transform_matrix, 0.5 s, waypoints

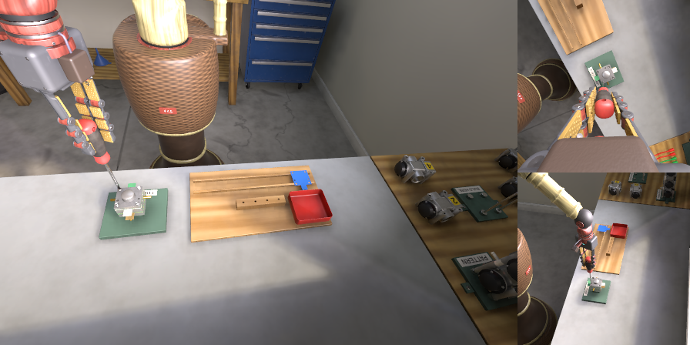R 591 -55 252, 4 1 -100, 95 -30 4, 31. Camera 952 172 601, -61 17 -77, 12 98 13
matrix: 0.302 0.953 0.039 0.591 0.953 -0.302 0.006 -0.055 0.017 0.035 -0.999 0.252; gripper: 0.031

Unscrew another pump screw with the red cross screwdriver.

matrix: -0.547 0.837 0.017 0.589 0.837 0.547 0.022 -0.056 0.009 0.027 -1.000 0.254; gripper: 0.022
